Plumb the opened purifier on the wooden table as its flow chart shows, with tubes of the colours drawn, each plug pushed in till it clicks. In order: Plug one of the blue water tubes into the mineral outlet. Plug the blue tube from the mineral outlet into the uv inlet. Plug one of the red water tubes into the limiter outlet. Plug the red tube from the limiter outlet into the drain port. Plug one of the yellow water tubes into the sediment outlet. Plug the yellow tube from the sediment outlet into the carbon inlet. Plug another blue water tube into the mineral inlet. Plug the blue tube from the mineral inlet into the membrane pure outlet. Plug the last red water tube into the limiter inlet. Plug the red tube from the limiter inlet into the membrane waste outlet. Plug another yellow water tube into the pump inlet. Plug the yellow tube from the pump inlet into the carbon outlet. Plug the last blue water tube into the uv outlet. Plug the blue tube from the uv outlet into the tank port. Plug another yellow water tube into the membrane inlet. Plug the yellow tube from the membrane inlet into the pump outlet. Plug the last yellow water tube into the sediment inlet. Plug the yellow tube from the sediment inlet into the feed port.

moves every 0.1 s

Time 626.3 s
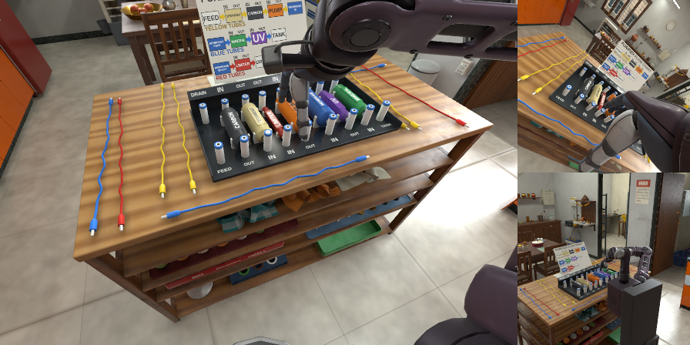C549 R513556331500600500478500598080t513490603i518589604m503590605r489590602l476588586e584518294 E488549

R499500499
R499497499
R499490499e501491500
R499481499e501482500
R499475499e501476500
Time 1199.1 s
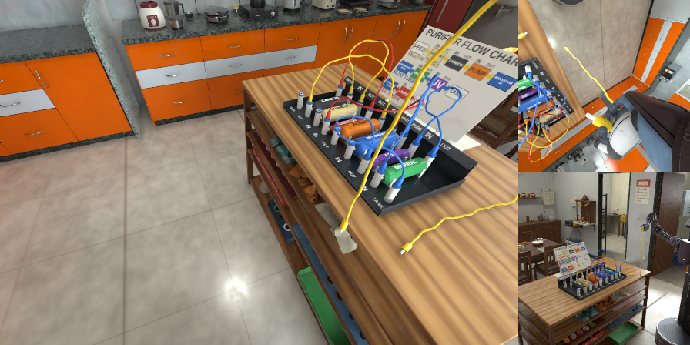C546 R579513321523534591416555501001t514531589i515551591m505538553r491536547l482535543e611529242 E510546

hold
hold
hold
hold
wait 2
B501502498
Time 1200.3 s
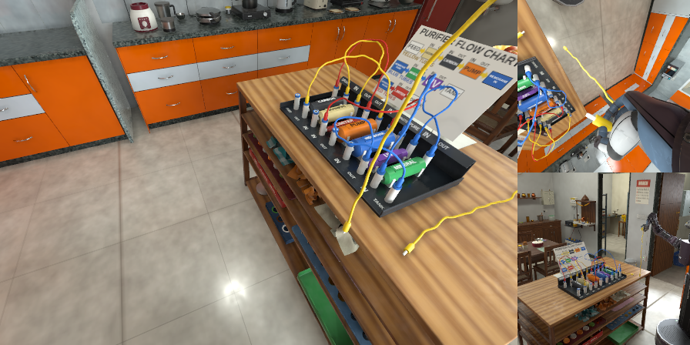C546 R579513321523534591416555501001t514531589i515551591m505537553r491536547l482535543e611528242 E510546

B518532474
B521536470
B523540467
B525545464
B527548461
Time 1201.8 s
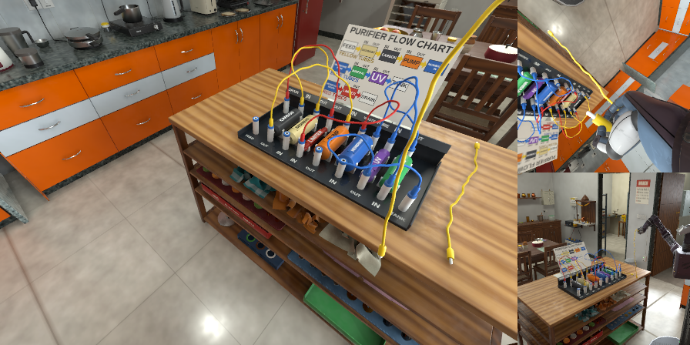C546 R579513321523534591416555501001t516531589i515551590m505537553r491536547l482535543e612529242 E510546

B540566445
B538564447
B537563448
B537562449
B536560450
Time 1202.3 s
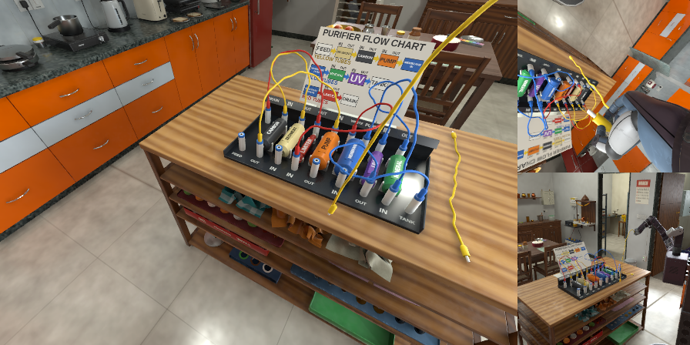C546 R580513321523534591416555501001t517530589i515551590m505537553r491536547l482535543e612529242 E510546

B534558452
B533557453
B531553456
B529550459
B527546462
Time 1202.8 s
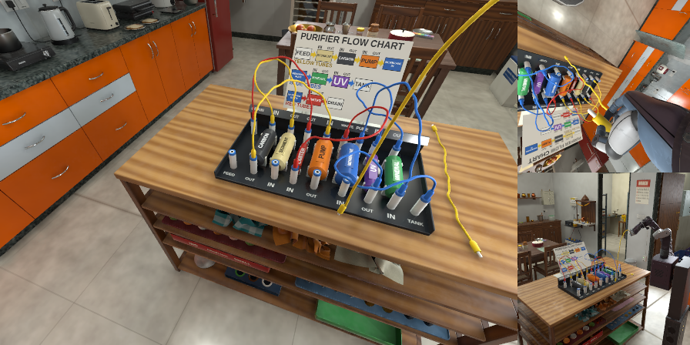C546 R580513321523534591416555501001t517530589i515551590m505538553r491536547l482535543e612529242 E510546

Rt501517491 B525543465
B522539468
B519535471
B517530476
B514525480
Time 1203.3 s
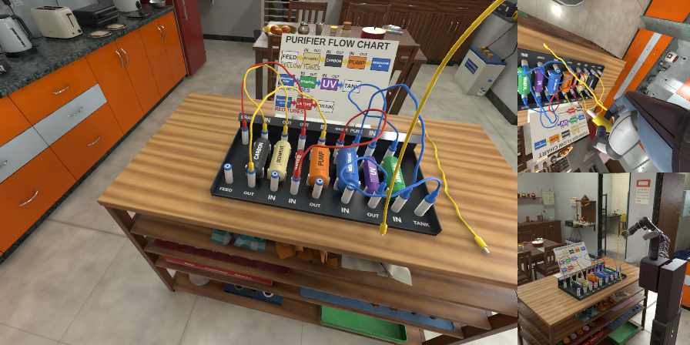C546 R580513321523534591416555501001t516530589i515551590m505537553r491536547l482535543e612529242 E510546

B511520484
B508515487
B506510491
B503505496
hold
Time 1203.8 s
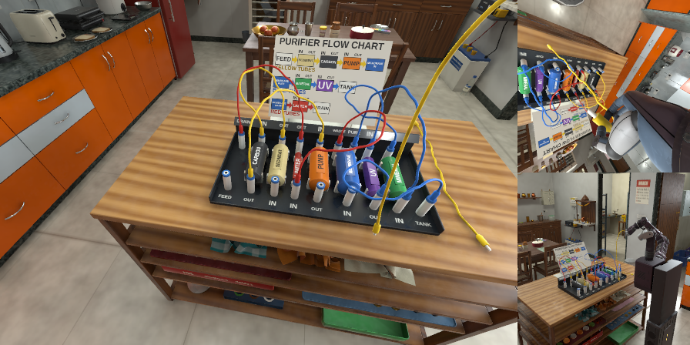C546 R580513321523534591416555501001t516530589i515551590m505538553r491536547l482535543e612529241 E510546

hold
hold
hold
hold
hold
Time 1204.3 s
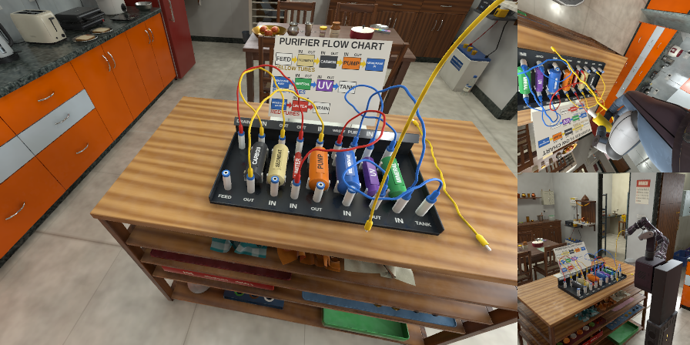C546 R579513321523534591416555501001t516530589i515551590m505537553r491536547l482535543e611529242 E510546

hold
hold
hold
hold
hold
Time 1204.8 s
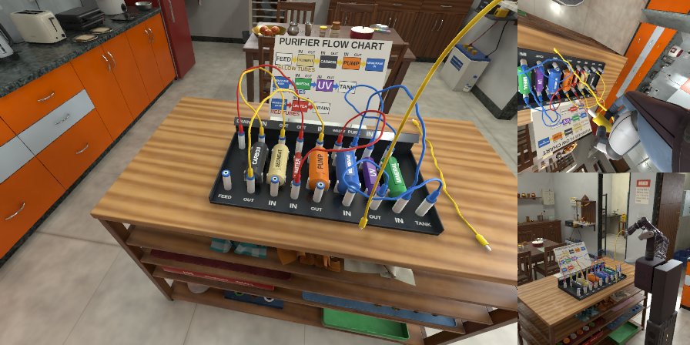C546 R579513321523534591416554501001t516530589i515551590m505538553r491536547l482535543e611529242 E510546

hold
hold
hold
hold
Rt501517491
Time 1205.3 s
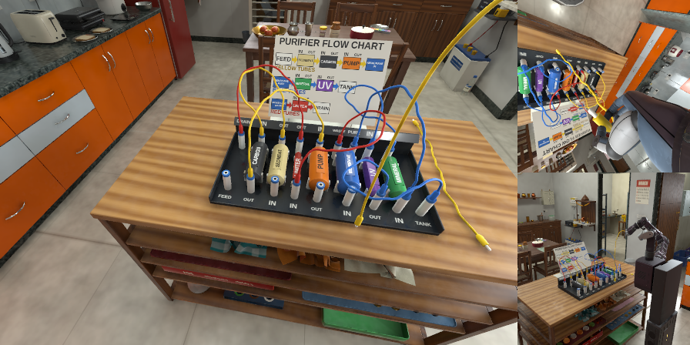C546 R579513321523534591416554501001t516530589i515551590m505538553r491536547l482535543e611529242 E510546

hold
hold
hold
hold
hold
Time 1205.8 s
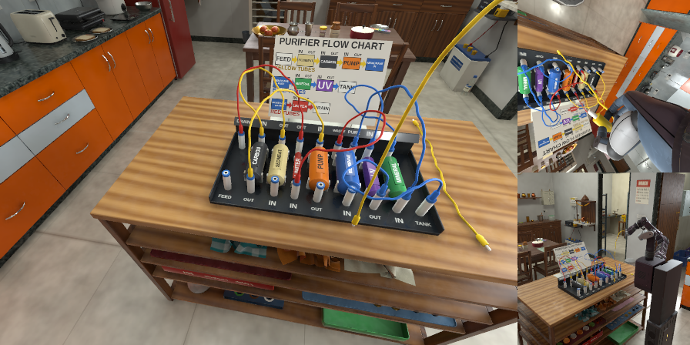C546 R579513321523534591416555501001t514530589i515551590m505537553r491536547l482535543e611529242 E510546

hold
hold
hold
hold
hold
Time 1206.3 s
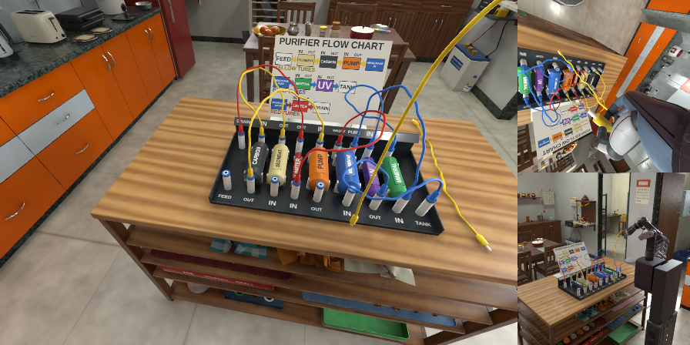C546 R579513321523534591416555501001t514530589i515551590m505538553r491536547l482535543e611529242 E510546

hold
hold
hold
hold
hold
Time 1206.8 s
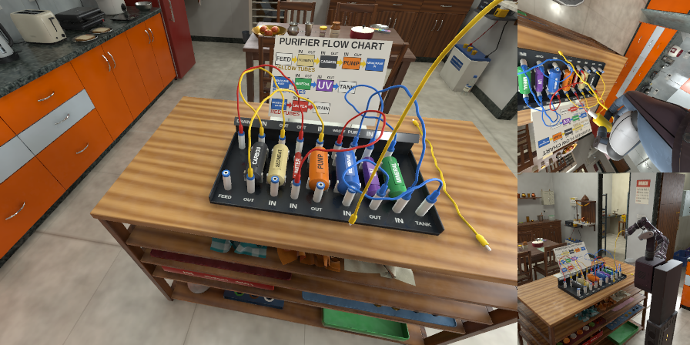C546 R579513321523534591416555501001t514530589i515551590m505538553r491536547l482535543e611529242 E510546

hold
hold
hold
hold
R497499500
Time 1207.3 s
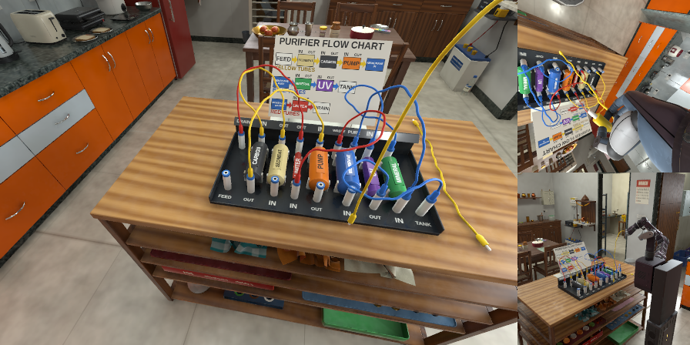C546 R579513321523534591416554501001t514530589i515551590m505538553r491536547l482535543e611529242 E510546

R495499501500499500500
R491500502e499496499
R488500503500498500500e498493498
R484499503500497500500e498494500
R480499504500496500500e497493502
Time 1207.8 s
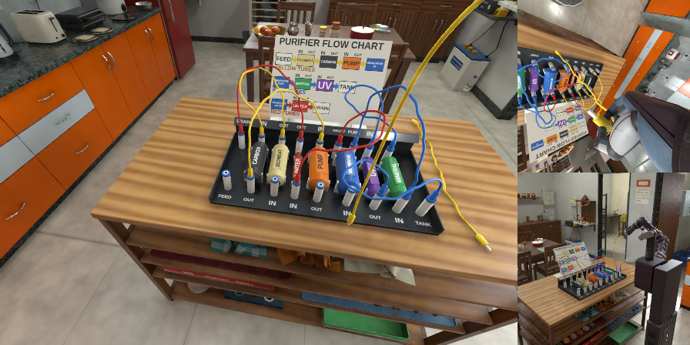C546 R574513323520534592416554498001t514530589i515551590m505538553r491536547l482535543e610526242 E510546

R477500506501495500500e496492505
R473500507501495500500
R469500508500494500500
R466500509500493500500
R461500511501492500500
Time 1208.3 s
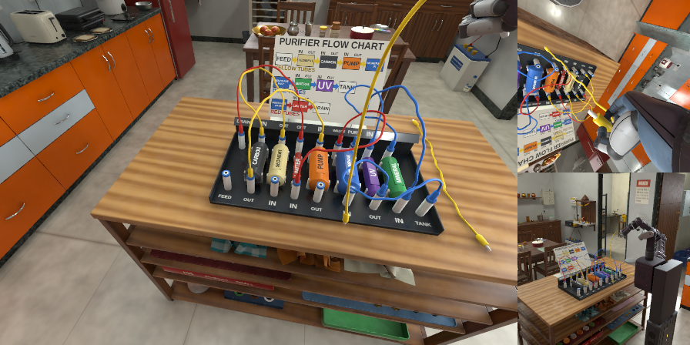C546 R559514327510533594417555490001t514530589i515551590m505537553r491536547l482535543e607522248 E510546

R458500511501492500500e488489519
R455499512501491500500e486488521
R453499512501490501500
R451500513501490501500
R452500514500491500500
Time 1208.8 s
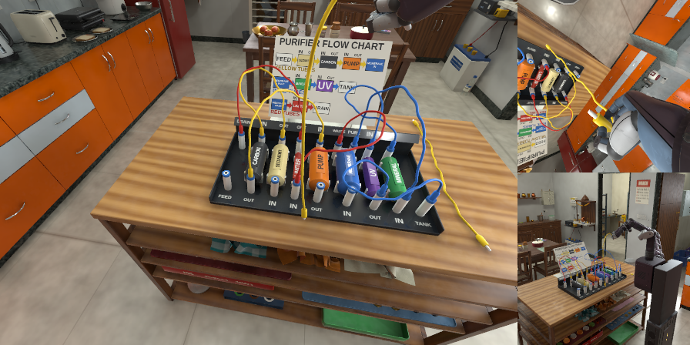C546 R535514334495532594419554477001t514530589i515551590m505537553r491536547l482535543e599516260 E510546

R452500513500490500500
R451499512501490500500
R451500512501490501500
R452499513501490501500e472494524
R452500513501490500500
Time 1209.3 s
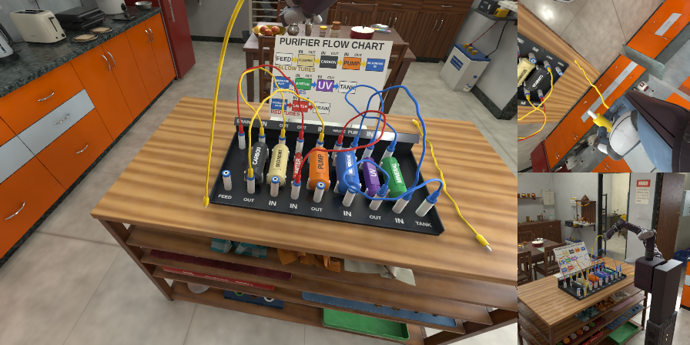C546 R510513341478532592425554463001t514530589i515551590m505538553r491536547l482535543e585513275 E510546

R452499513501491500500
R451500512501491501500
R452500512501491501500e465499521
R454500512501491500500e464500519
R456499511501491500500e463501518
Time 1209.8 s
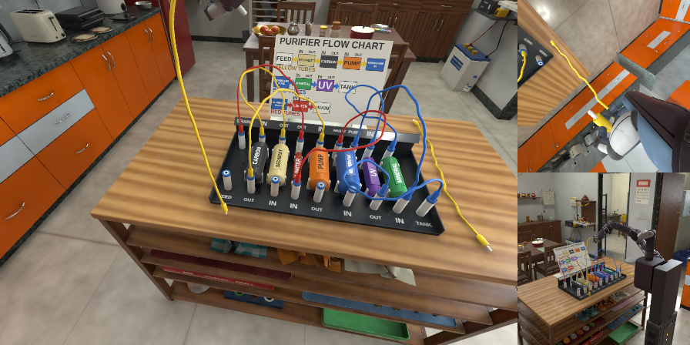C546 R485513348463532587432555451001t514530589i515551590m505538553r491536547l482535543e567512287 E510546

R459500510501492501500e465503515
R463500509501493501500
R468499507501494501500
R472499506501494500500
R476500505501495500500
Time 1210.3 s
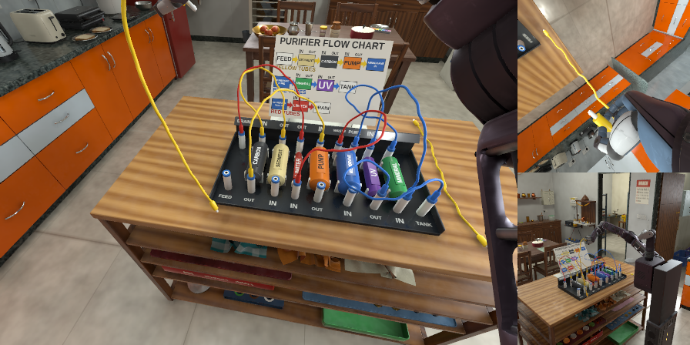C546 R468513352452531582438555444001t514530589i515551590m505538553r491536547l482535543e550513293 E510546

R479500505501496500500
R483499504501497500500
R487499502500498501500
R493501500500499501500
R498504500
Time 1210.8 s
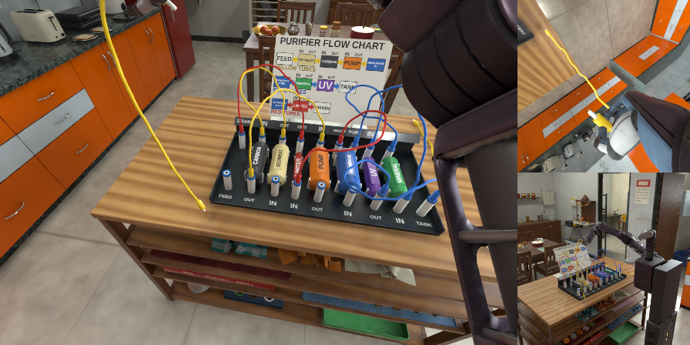C546 R461514354449530580440554441001t514530589i515551590m505538553r491536547l482535543e541515295 E510546

R500509500
R501513500
R502518499e512506503
R503522499500499500500e514508503
R506525499
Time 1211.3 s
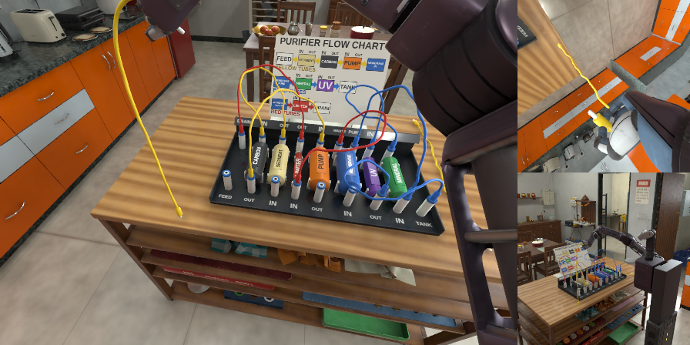C546 R462523354448530580440554441001t514530589i515551590m505538553r491536547l482535543e545518296 E510546

R509527500
R515530501
R521532501
R529533501
R534533501e535519497
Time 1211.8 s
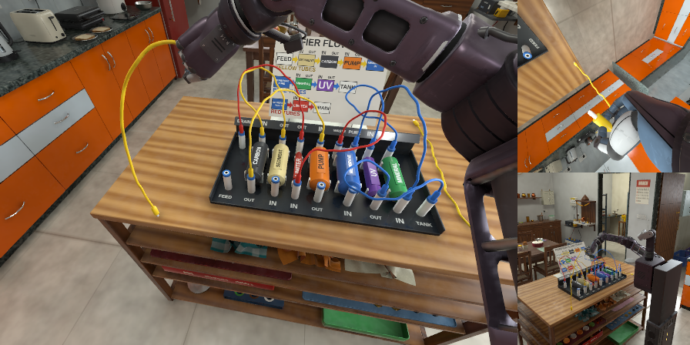C546 R474539355448530580440554441001t514530589i515551590m505538553r491536547l482535543e558528298 E510546

R538531502
R541529502t504517490i504483489
R542528502
R542527503
R543526503e530519486
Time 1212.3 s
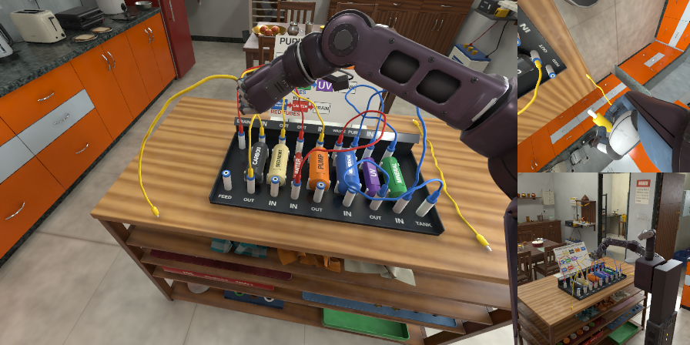C546 R496555357448530580440554441001t515530589i515551590m505538553r491536547l482535543e576540293 E510546

R544526503
R543525502499502500500
R543524502498504501500
R542524502497506503500
R541524501496509505500e523516480
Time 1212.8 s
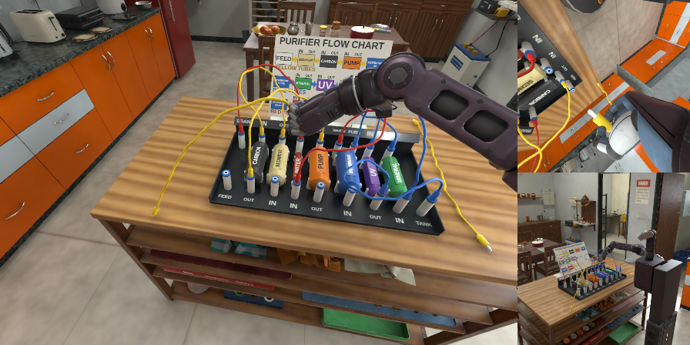C546 R519568359452531582435550443001t515530589i515551590m505538553r491536547l482535543e590551285 E510546

R540523500495512506500e523514477
R541523499494514507500e522514476
R540523499494515508500e520513476
R540524498493516509500
R540524497494516510500
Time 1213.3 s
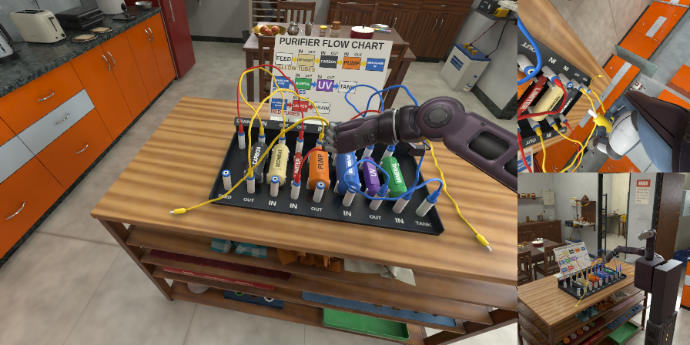C546 R541580359470535589416534459001t515530589i515551590m505538553r491536547l482535543e601558273 E510546

R539526497494516510500
R538528498495515510500
R536530499495515510500
R532533502495515510500e505516485
R527536506495515510500e500519492
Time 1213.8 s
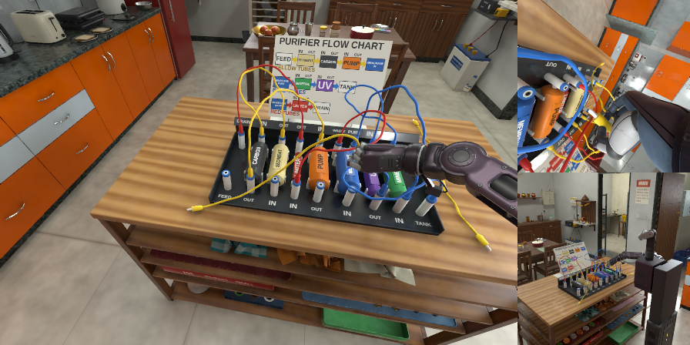C546 R561597359488540591403514481001t515530589i515551590m505538553r491536547l482535543e606567262 E510546

R520538509496514510500e496522497
R514538511497512509500e492524501
R508535512498510507500e489523505
R504531512498507505500t502518489i504483490e486524507
R501524509499504503500e487522506
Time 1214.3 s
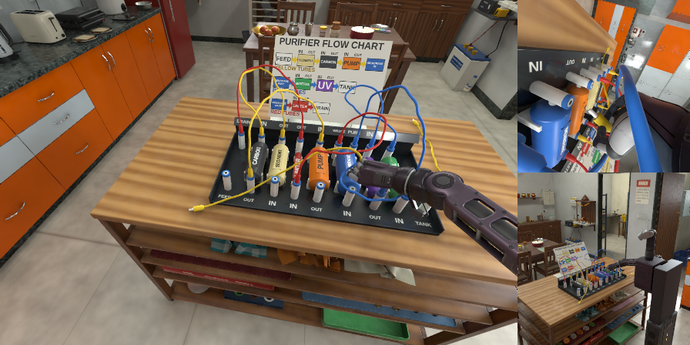C546 R568616365498544590400499498001t515530589i515551590m505538553r491536547l482535543e601579263 E510546

R500517506
R500508503
hold
R498499499
hold
